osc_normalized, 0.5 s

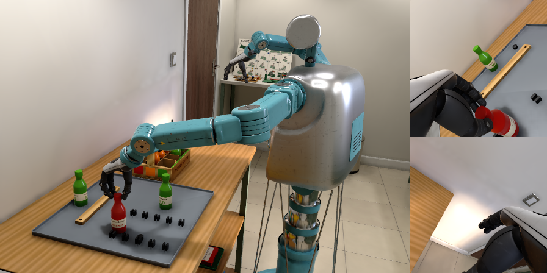R 493 -244 323, 0 0 -100, 100 0 0, 96, tips 15 -12 123, 21 106 124, 4 106 125. L 351 692 130, 0 0 -100, -98 -19 0, 22, tips 15 -28 124, 21 -65 125, 4 -65 125. Base. Camera -379 1369 664, 51 -79 -33, -83 -55 4

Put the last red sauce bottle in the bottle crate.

[0.000, 0.000, 0.000, 0.000, 0.000, 0.000, -1.00, 0.000, 0.000, 0.000, 0.000, 0.000, 0.000, 0.000, 0.000, 0.000, 0.000, 0.000, -0.003, 0.000, 0.000, 0.000, 0.94, 0.006, -0.068, -0.020, -0.006, 0.039, -0.013, -0.002, 0.018, -0.011, 0.000, 0.000, 0.000]
